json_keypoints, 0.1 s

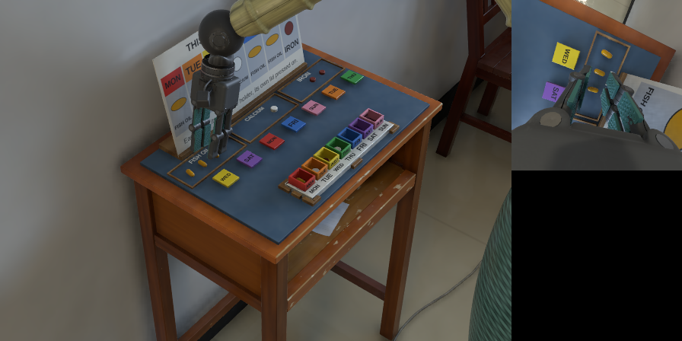R 778 94 853, -4 25 -97, 99 14 0, 29. Camera -178 977 1929, 51 -55 -66, -74 -68 -1
{"arm": {"points": [782.4, 64.2, 968.8, 753.6, 90.7, 852.8, 802.1, 97.6, 852.7]}}

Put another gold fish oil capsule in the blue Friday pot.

{"arm": {"points": [782.5, 64.1, 965.2, 753.7, 90.6, 849.2, 802.2, 97.5, 849.1]}}
